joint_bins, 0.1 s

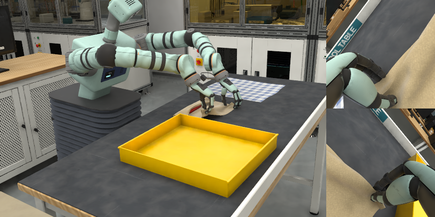R joints 122 50 -98 77 93 -66 83, 740 -121 797, 0 0 -100, 100 -4 0, 0, tips 12 36 105, 18 44 106, 3 43 106. L joints 120 39 -99 66 93 -58 73, 758 61 763, 0 0 -100, -99 11 0, 36, tips 13 -15 104, 17 -62 105, 3 -66 106. Torso joints 65. Base. Camera 1373 -1294 1289, -55 76 -34, 82 57 -5

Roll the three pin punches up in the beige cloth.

128 128 128 128 128 128 128 0 128 128 128 128 128 128 128 128 128 128 129 128 129 127 128 129 89 128 127 128 128 129 128 128 129 128 128 128 128 128
